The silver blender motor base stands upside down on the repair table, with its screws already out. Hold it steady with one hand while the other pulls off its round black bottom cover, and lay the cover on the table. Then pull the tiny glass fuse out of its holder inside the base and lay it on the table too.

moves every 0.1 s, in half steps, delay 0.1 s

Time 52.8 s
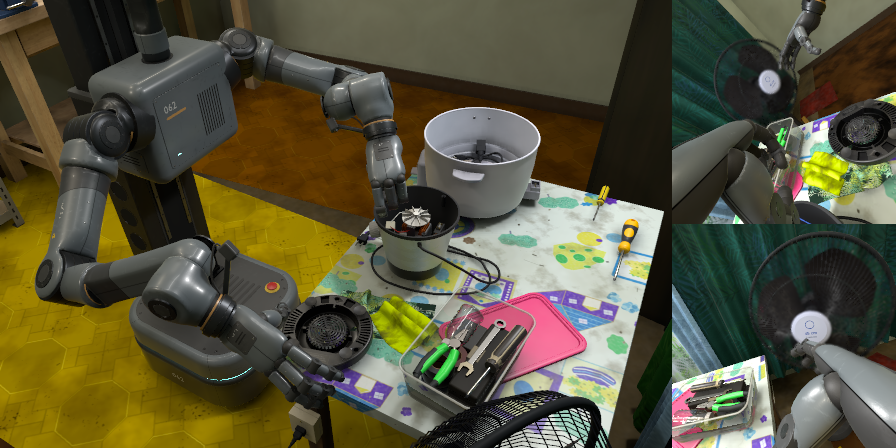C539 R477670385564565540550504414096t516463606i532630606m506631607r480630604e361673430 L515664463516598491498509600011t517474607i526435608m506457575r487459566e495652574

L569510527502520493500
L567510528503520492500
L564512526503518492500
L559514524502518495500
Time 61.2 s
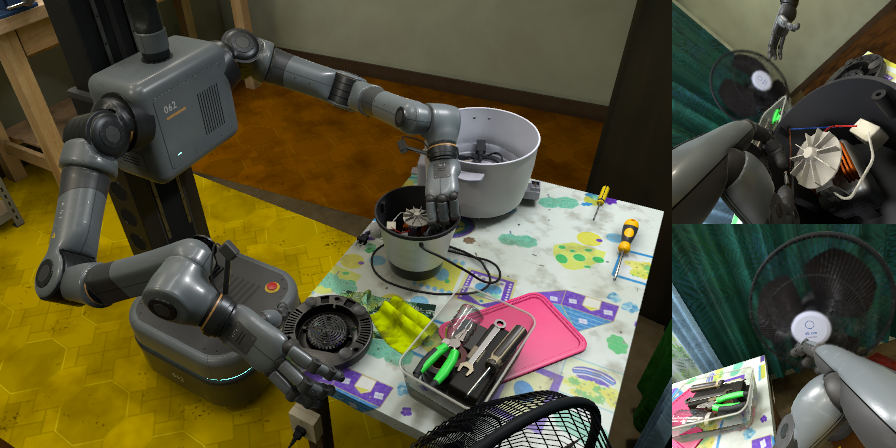C539 R477670385564566540550504414096t516463606i532630606m506631607r480630604e361673430 L540687474517596478519519596010t517473608i526435609m506456574r487460567e493660582

L500502500511500496500t500495500i500505500
L500500500506500498500
L500500500t500496500
Lt500498500i500501500
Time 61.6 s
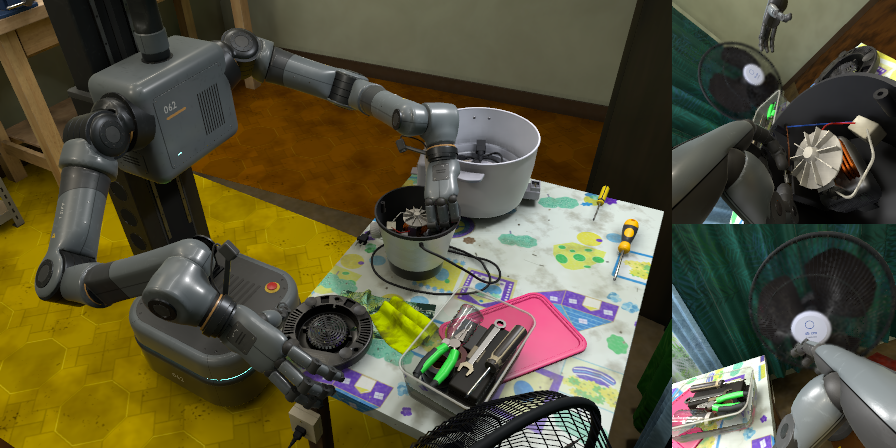C539 R477669385564566540550504414096t516463606i532630606m506631607r480630604e361673430 L540687474519597483520513597005t517469608i525439609m506456574r487460567e493658580

Lt501500499i500503499
Lt501493496i499510495m500500498r500500498
Lt502487493i499515491m500500497r500500497
Lt502484492i499517490
Lt503482491i499518489m500500497r500500497
Lm500500497r500500497
L501500502496500501500m500500497
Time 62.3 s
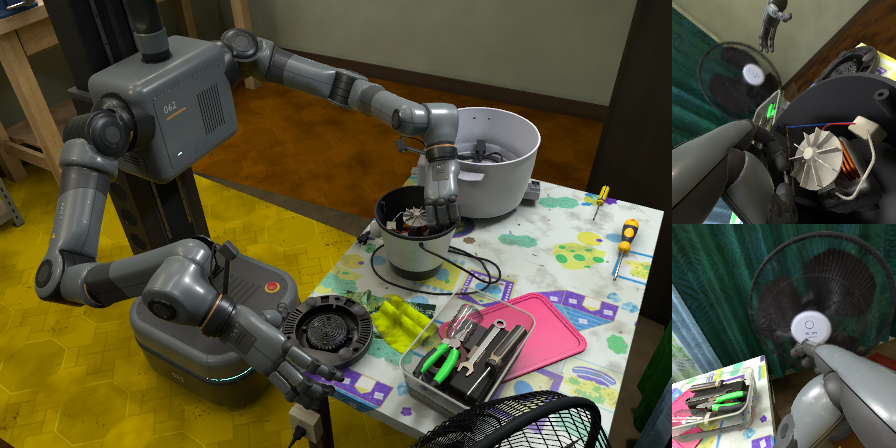C539 R477670385564565540550504414096t516463606i532630606m506631607r480630604e361673430 L540687474519597483520513597005t517469608i525439609m506456571r487459563e493658580

L501500502493500503500m500500497r500500497
L501500504489500504500
L501498504490500506500m500500497r500500497
L501498502490500506500
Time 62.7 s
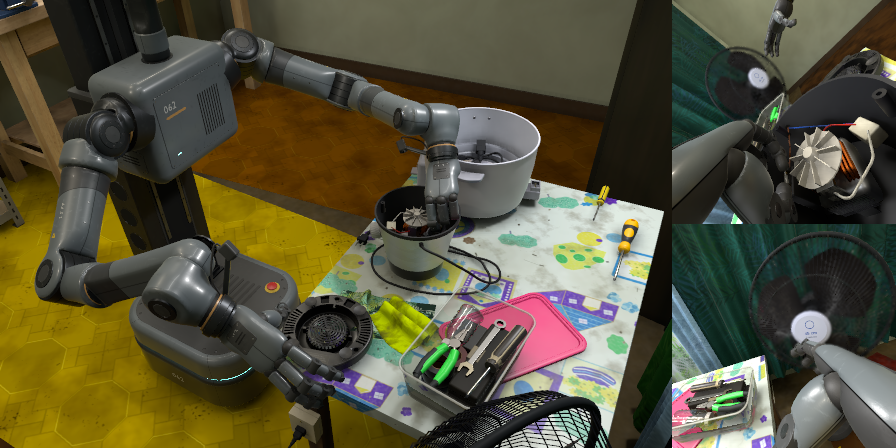C539 R477670385564565540550504414096t516463606i532630606m506631607r480630604e361673430 L540687474516596477519519596004t517469607i525439610m506456567r487459560e493660582

L503498501487500505500
L503498501489500504500t503483492m500499498r500499498
L501496502491500504500
hold
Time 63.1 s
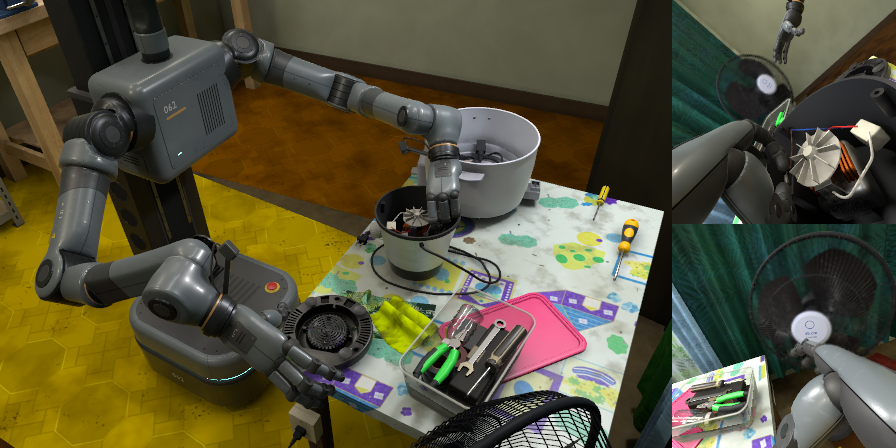C539 R477670385564565540550504414096t516463606i532630606m506631607r480630604e361673430 L540687475512594469518528594005t516468607i525439610m506455564r487459557e491662584

L500498500i498519487m500500499r500498499
hold
hold
hold
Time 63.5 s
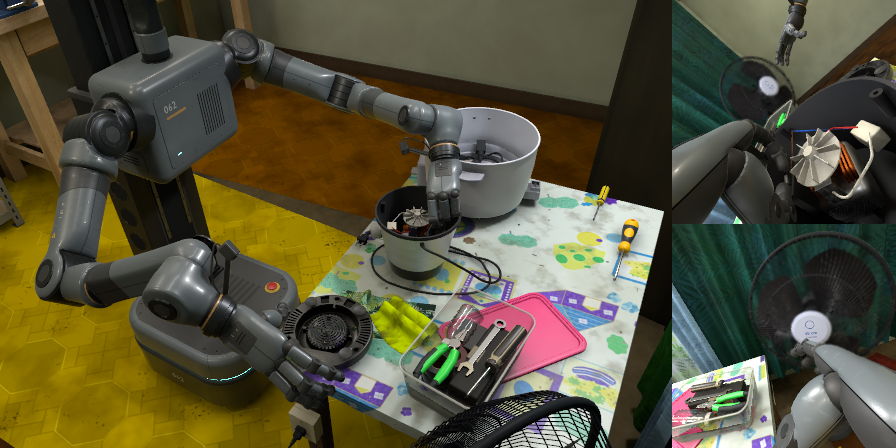C539 R477670385564566540550504414096t516463606i532630606m506631607r480630604e361673430 L541687475512594469518529594005t516469608i525439610m506455564r486457556e491663584

hold
L497498499
hold
hold
L498498501
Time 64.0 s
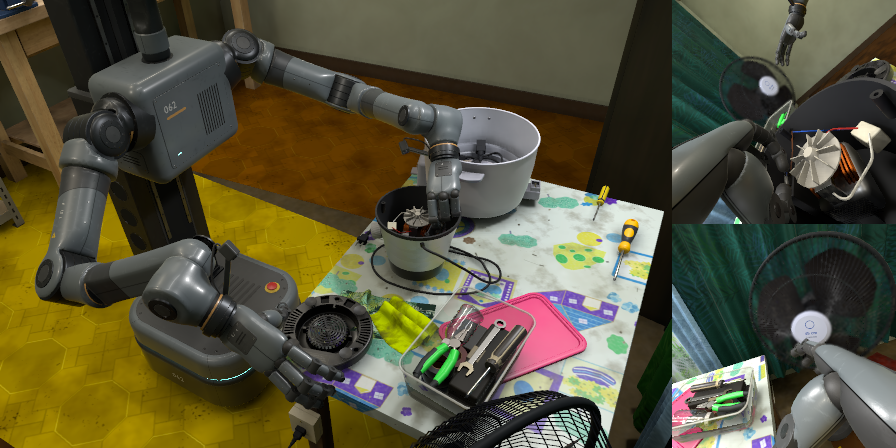C539 R477670385564566540550504414096t516463606i532630606m506631607r480630604e361673430 L541687474512594469518529594005t516469608i525440610m506455564r486457556e491663584

L498496501504500499500
L498496501507500497500
L500496500509500494500i499516489
L500496500509500494500
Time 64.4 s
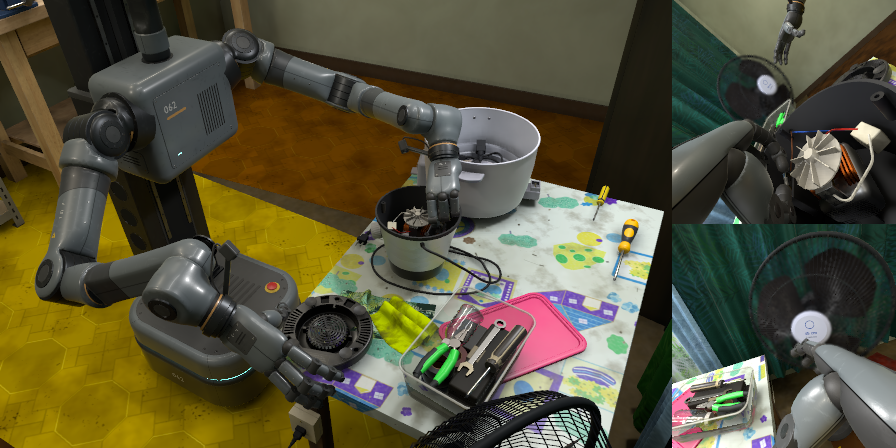C539 R477670385564566540550504414096t516463606i532630606m506631607r480630604e361673430 L540687474514595472519525595005t515470609i525440609m506455564r486457556e492661583

L500496500509500496500
L500496500511500496500
L500496500510500494500
L500496500509500494500t505482489i499515491
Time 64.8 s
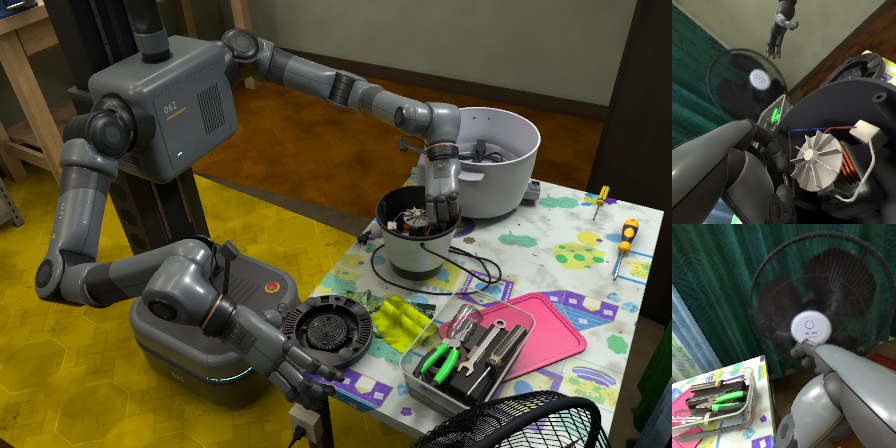C539 R477670384564566540550504414096t516463606i532630606m506631607r480630604e361673430 L540687474517596479520517597005t516470609i525441608m506455564r486457556e493659581

L501494502509500496500
L501494502509500496500
R498498501 L498494501509500494500
L498498501509500494500
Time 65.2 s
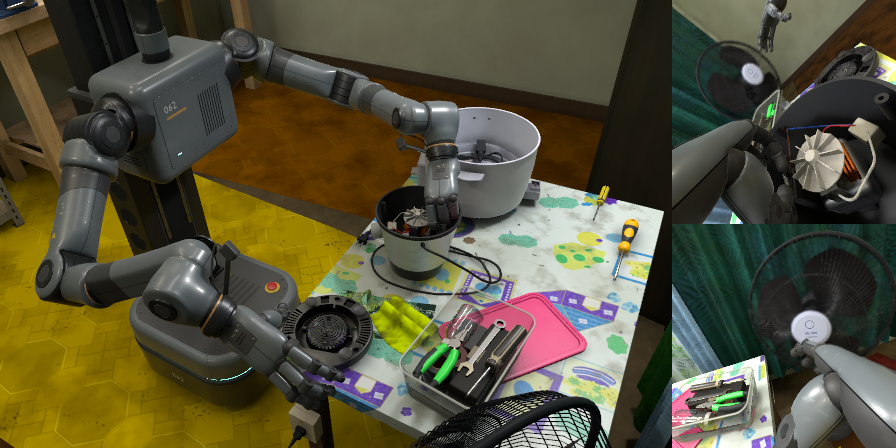C539 R477670385564566540550504414096t516463606i532630606m506631607r480630604e361673430 L541686474520597486520510597005t516470609i525441608m506455564r486457556e494657579

hold
hold
R500500500
hold
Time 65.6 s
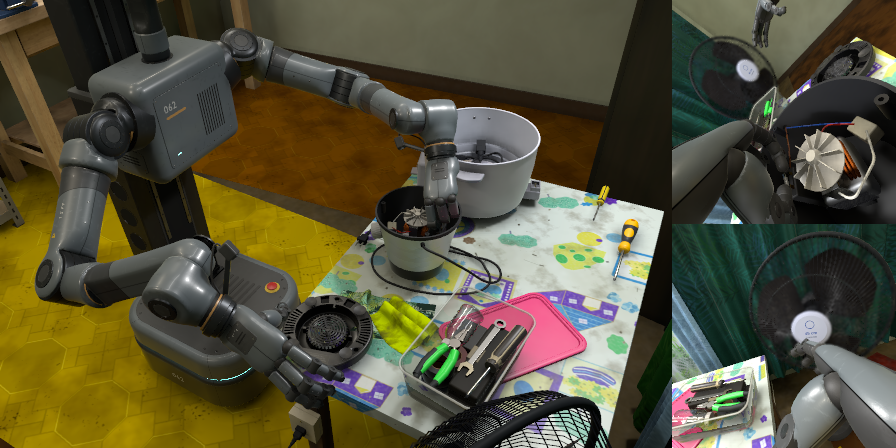C539 R477669385564566540550504414096t516463606i532630606m506631607r480630604e361673430 L540686475522597489520507598005t516470609i525441608m506455564r486457556e494656579

L500500500502500499500
L500500500
Lt505483490i499513493
Lt504486491i499511494
Lt504487492i499510495
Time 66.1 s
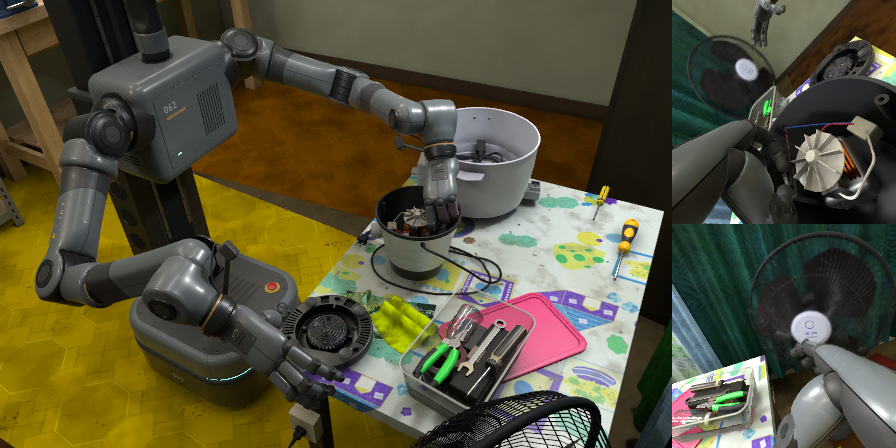C539 R477669385564566540550504414096t516463606i532630606m506631607r480630604e361673430 L540686475522597490520506598005t516470609i525441609m506455564r486457556e494656578

Lt503488493i499509495
L498496501t503489494i499509495
L498492501t503490495i499508496
L500488500
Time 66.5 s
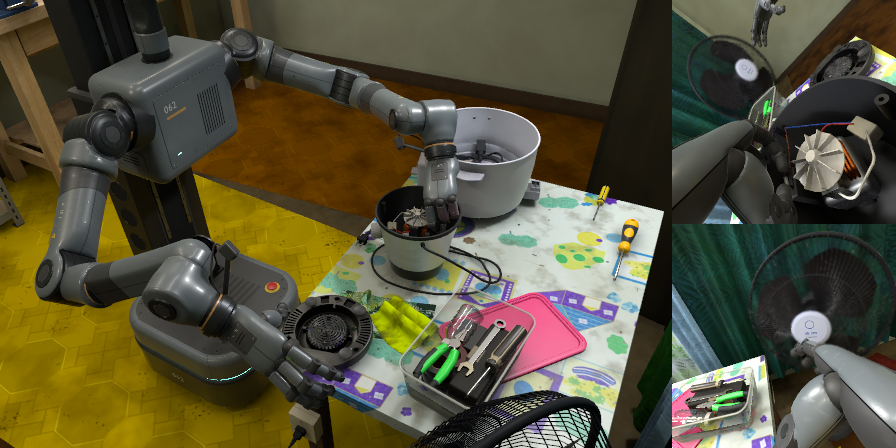C539 R477670385564566540550504414096t516463606i532630606m506631607r480630604e361673430 L540686475522597490520506598005t517470608i525440609m506455564r486457556e494656578

L500482500t503491495
L500474500
L500464500i499508496
L498458501
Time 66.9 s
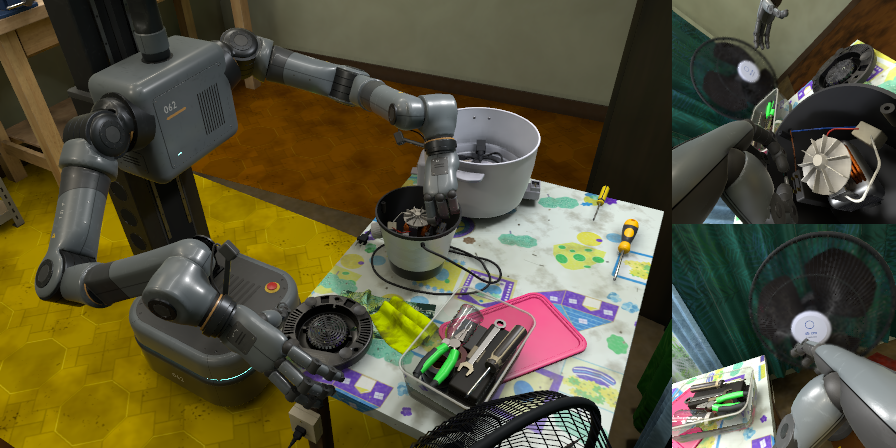C539 R477670385564566540550504414096t516463606i532630606m506631607r480630604e361673430 L540681474522597490520506598005t517470608i525440610m506455564r486457556e495654578

L493458498501496502500
L485462495501490502500
L474470493503482501500t502492496
L463476493503474501500
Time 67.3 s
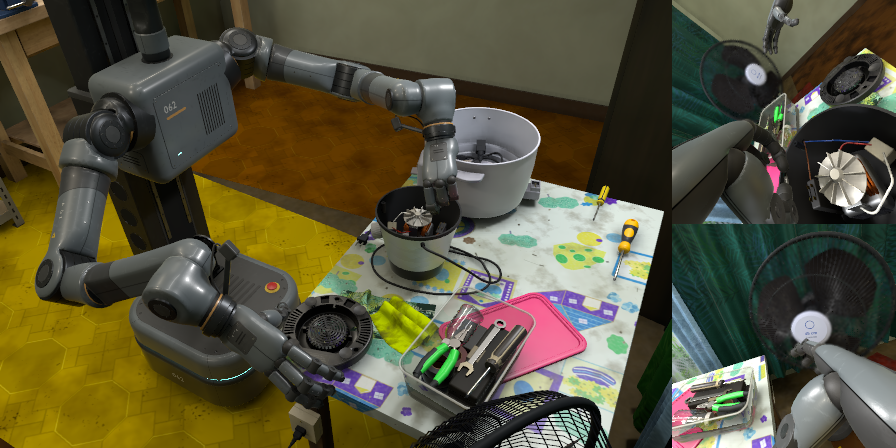C539 R477670385564566540550504414096t516463606i532630606m506631607r480630604e361673430 L538672474522597491515505599005t517470607i525440610m506455564r486457556e495651578

L455484490503470501500
L448490488503466501500
L444494488503464501500e500500496
L441498487503464501500
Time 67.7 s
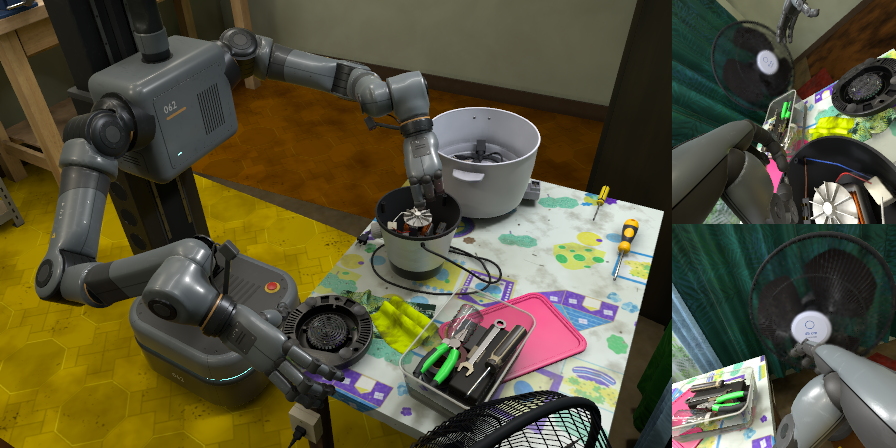C539 R477669385564566540550504414096t516463606i532630606m506631607r480630604e361673430 L528669472522597499491504600005t517470607i525440610m506455564r486457556e495652579

L438502484503464501500
L434506481503464501500
L435508482504464500500
L435508482505464502500
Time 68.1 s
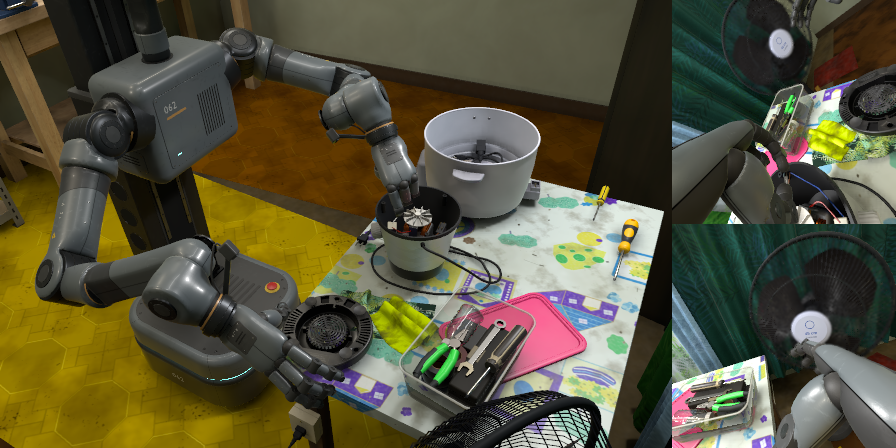C539 R477669385564566540550504414096t516463606i532630606m506631607r480630604e361673430 L514670469521598507464501593005t517470607i525440610m506455564r486457556e494653572

L435512482503464503500
L440516483503466501500
L450526487503472501500
L462540491503480501500
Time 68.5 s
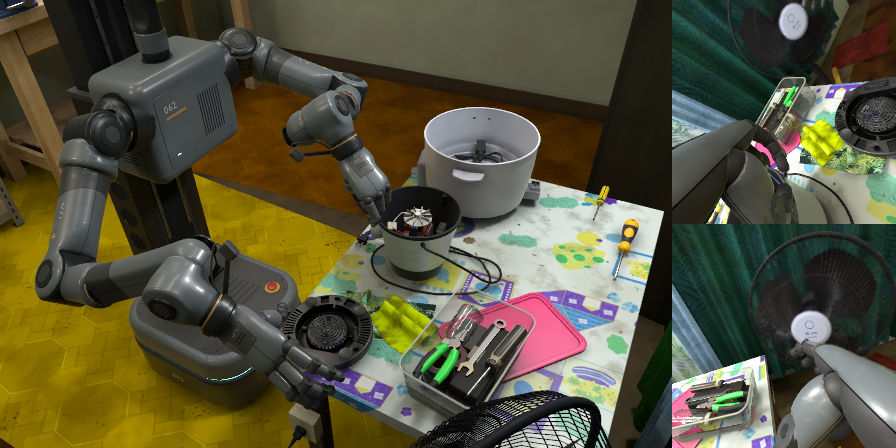C539 R477669385564566540550504414096t516463606i532630606m506631607r480630604e361673430 L500673465517598514441499581005t517470607i525440610m506455564r486457556e491656563

L477558496503488501500
L489570500500494500500
L497578503500498500500
L500582504e494528517
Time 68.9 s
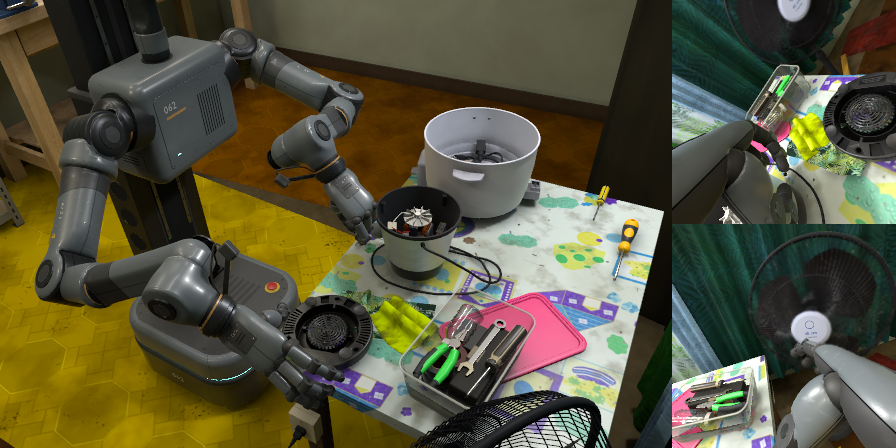C539 R477670385564566540550504414096t516463606i532630606m506631607r480630604e361673430 L496686464515598516435498576005t517470607i525440610m506455564r486457556e488662563

L501584504500500500500e494526517
L502582506e491528514
L501572504e488526513
L501562504e488522509
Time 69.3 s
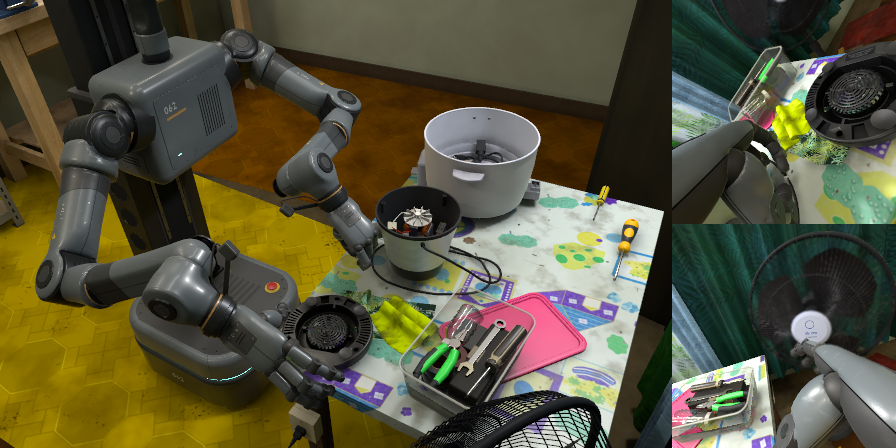C539 R477669385564566540550504414096t516463606i532630606m506631607r480630604e361673430 L496704465515597517434497575005t517470607i525440610m506455564r486457556e486668566

L501548502e492516507
L500534500
L498524501
L501516502
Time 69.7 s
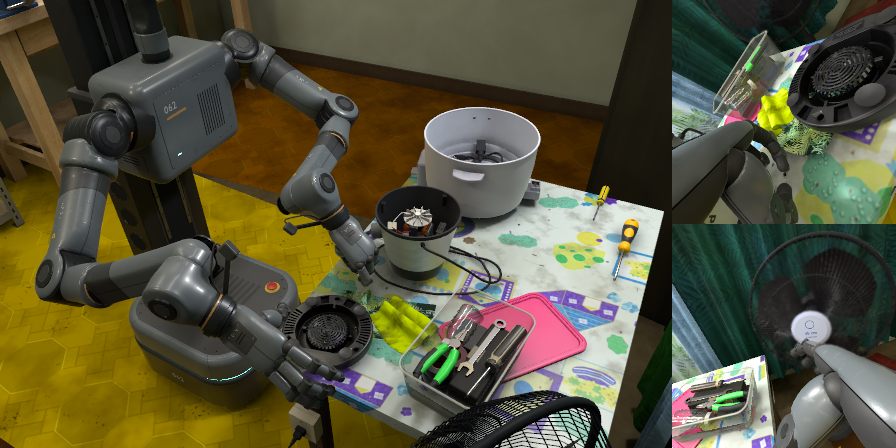C539 R477670385564566540550504414096t516463606i532630606m506631607r480630604e361673430 L496714465515598516435497576005t517470607i525440610m506455564r486457556e485671567

L501512502t502492498i499508495
L500510500
L500508500t501492497i499509495
L500504500
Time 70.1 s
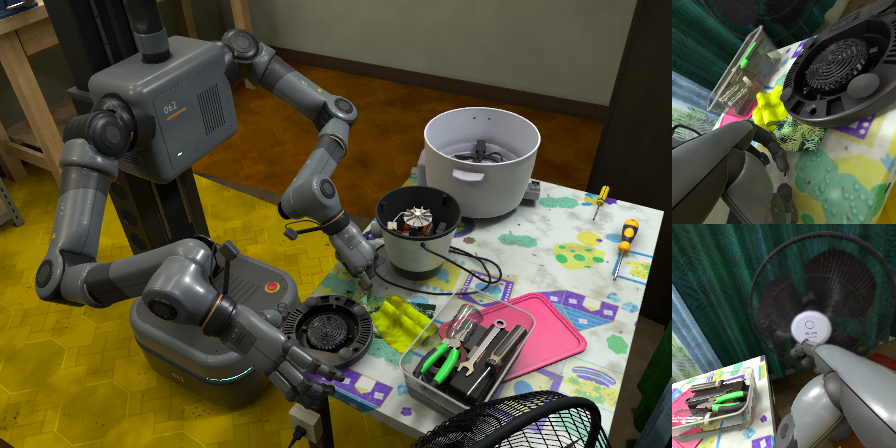C539 R477669385564566540550504414096t516463606i532630606m506631607r480630604e361673430 L496717466515598516435497576005t517470608i525440609m506455564r486457556e484672567

hold
hold
hold
hold
L501502502
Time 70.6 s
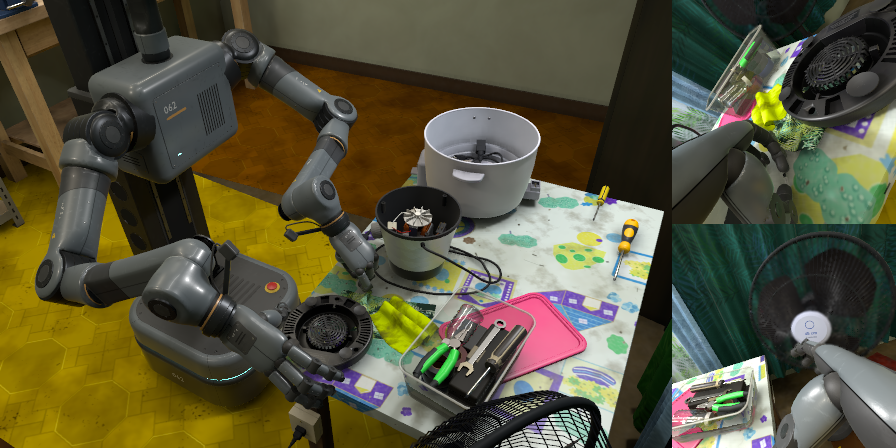C539 R477669385564566540550504414096t516463606i532630606m506631607r480630604e361673430 L496717466515598516435498576005t517470608i525440609m506455564r486457556e484672567

hold
hold
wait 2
Lt501494497i499505497m500500502r500501503
Lt501500499i500497499m500501507r500501505
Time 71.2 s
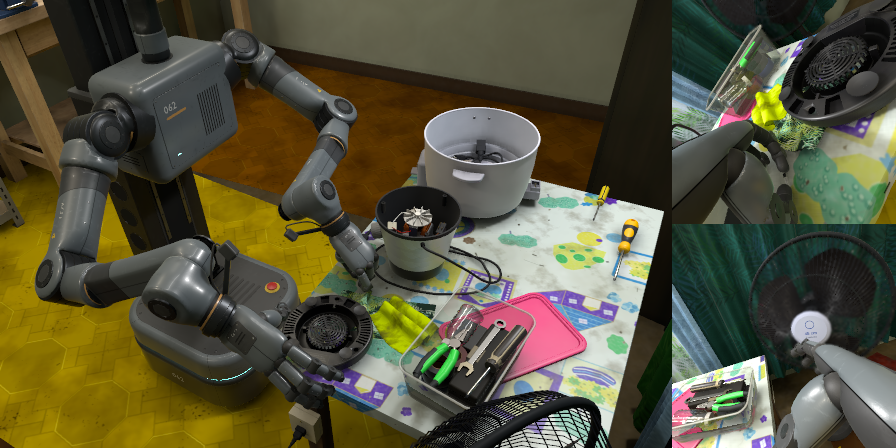C539 R477669385564566540550504414096t516463606i532630606m506631607r480630604e361673430 L496717466515598516435498576005t517470608i525441609m506455564r486457556e484672567

Lt501504500i501492500m500501507r500502509
L500502500t501505500i501491500m500500506r500501506
Lt500505500m500500506r500501505
Li500498500r500501503
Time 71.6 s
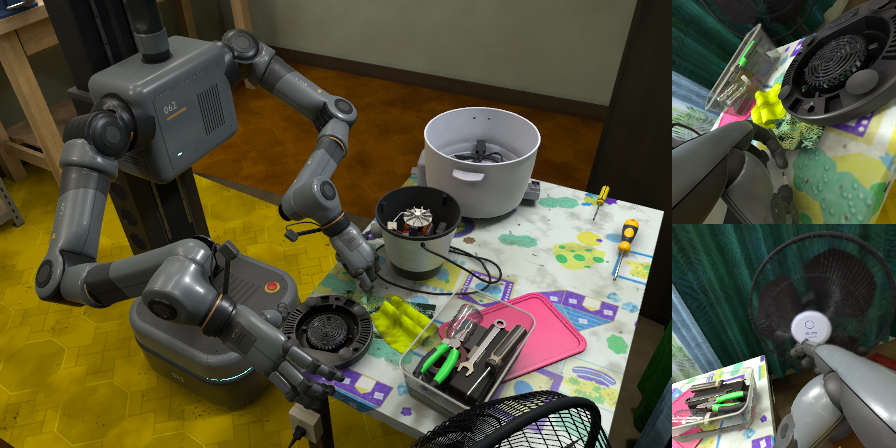C539 R477669385564566540550504414096t516463606i532630606m506631607r480630604e361673430 L497718466515598516435497576012t518474608i526433609m506456571r487459564e484672567

hold
hold
Li500500501
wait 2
L500498500
L500494500
